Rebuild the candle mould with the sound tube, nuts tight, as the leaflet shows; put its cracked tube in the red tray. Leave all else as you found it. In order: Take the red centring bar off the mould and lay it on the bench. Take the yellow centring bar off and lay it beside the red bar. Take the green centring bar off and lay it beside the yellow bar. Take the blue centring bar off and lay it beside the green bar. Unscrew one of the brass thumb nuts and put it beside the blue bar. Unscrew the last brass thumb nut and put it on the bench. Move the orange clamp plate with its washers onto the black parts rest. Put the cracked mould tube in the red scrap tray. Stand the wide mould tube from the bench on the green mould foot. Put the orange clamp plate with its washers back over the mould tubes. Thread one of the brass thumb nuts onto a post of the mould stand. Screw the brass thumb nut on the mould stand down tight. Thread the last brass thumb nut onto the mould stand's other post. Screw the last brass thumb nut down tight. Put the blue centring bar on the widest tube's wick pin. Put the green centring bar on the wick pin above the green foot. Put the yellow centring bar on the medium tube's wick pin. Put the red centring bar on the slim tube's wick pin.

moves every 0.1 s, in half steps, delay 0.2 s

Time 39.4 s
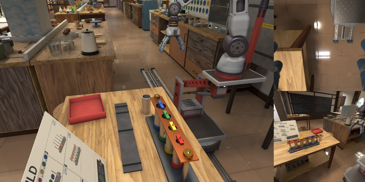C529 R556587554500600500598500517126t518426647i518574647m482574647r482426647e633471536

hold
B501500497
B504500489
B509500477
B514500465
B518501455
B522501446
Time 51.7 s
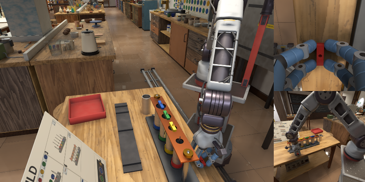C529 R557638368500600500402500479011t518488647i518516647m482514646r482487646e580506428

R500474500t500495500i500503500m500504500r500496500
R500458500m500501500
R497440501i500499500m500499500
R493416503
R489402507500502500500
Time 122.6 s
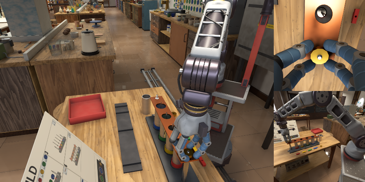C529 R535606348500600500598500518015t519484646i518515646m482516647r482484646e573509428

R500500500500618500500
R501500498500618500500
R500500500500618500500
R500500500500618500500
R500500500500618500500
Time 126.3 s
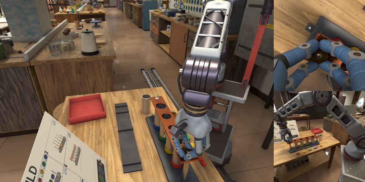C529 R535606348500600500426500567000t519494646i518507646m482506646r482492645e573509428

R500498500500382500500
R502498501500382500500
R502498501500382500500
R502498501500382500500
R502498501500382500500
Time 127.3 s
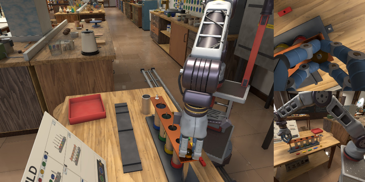C529 R535606348500600500488500401000t520496644i518506646m482505645r482494645e573510428

R502498501500380500500
R500498500500382500500
R499498502500382500500
R499498502500382500500
R499498502500382500500
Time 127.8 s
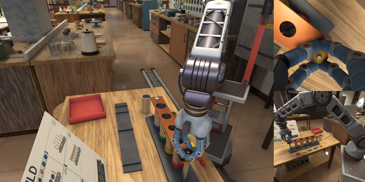C529 R535606348500600499583500444000t520496644i518506646m482504645r482494645e573509428

R499498502500382500500
R500498500500382500500
R500498500500382500500
R500498500499390502500
R499498502499430502500
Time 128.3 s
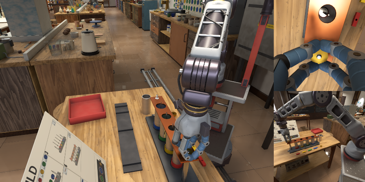C529 R535606348501600500588500548000t520496644i518506646m482504645r482494645e573510428

R500498500500474500500
Rt499505499i500489495m500491496r500510496
Rt499504499i500490496m500492497r500508497
Rt499503499i500491496
Rt499504498i500490496r500509496
R500500500500502500500t499503498i500491496m500493496r500508496
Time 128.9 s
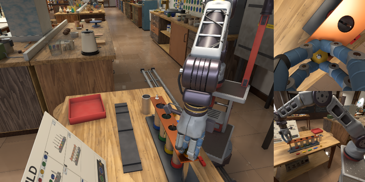C529 R535606348500600500560500580000t520496645i518507646m482505646r482493646e573509428

R500500500500506500500t499498500i500498499m500500499r500502499
R500498500500514500500t499492501i500505500m500507500r500495500
R500498500500526500500t499491501i500508500m500509501r500493501
R500500500500552500500t499491501i500508500m500509501r500492501
R500500500500588500500t499494501i500507501r500493501
R500500500502610501500t500499500m500502500
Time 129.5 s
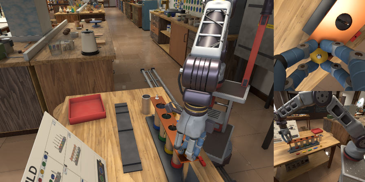C529 R535606348500600500569500573005t519489646i518510646m482510646r482490646e573509428

R500500500502616501500t500501500i500500501r500499500
R500502500500618500500i500499500m500499500r500502500
R500500500500618500500i500498500
R500500500500618500500
R500500500500618500500
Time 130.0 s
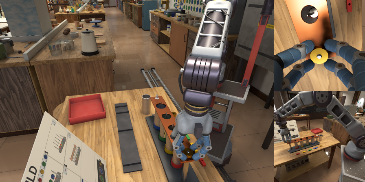C529 R535606348500600500597500475014t518485646i518516647m482515647r482484647e573509428

R500500500500618500500
R500500500500618500500
R500500500500618500500
R500500500500618500500
R500500500500618500500
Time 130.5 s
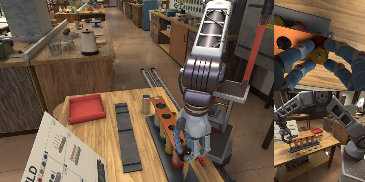C529 R535606348500600500532500405013t518485646i518515647m482515647r482486647e573509428

R500500500500618500500
R500500500500618500500
R500500500500618500500
R500500500500618500500
R500500500500618500500
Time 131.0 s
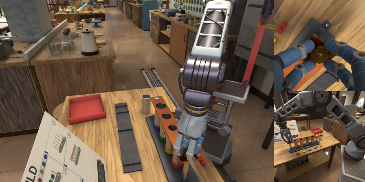C529 R535606348500600500431500428013t518485646i518515647m482515647r482486647e573510428

R500500500500618500500
R499500502500618500500
R499500502500618500500
R500500500500618500500
R501500498502618501500
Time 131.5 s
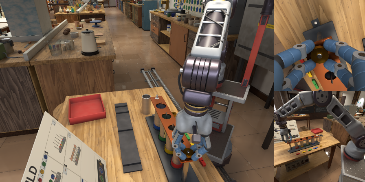C529 R535606348500600500404500529013t518485646i518515647m482515647r482486647e573510428

R500500500502618501500
R500500500500616500500
R500500500500616500500
R500500500500592500500
R500500500500546500500
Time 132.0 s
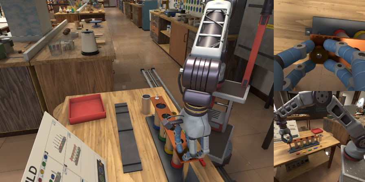C529 R535605348500600500492500600013t518485646i518515647m482515647r482486647e573509428

hold
hold
R500500500500496500500t500501500i500497500m500498500r500502500
R500500500500490500500t500505500i500494500m500495500r500505500
R500500500500478500500m500495500r500505500
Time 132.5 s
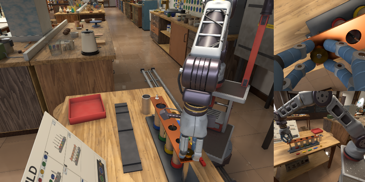C529 R535606348500600500523500597013t518485646i518515647m482515647r482486647e573509428

R500500500500462500500t500505500i500494499m500495500r500505500
R500500500500430500500t500501500i500499499m500495500r500500499
R500500500500400500500t500501500i500496499m500498500r500503499
R500500500500386500500t500505498i500491497m500493497r500509497
R500500500500382500500t500508496i500485494m500488494r500515494
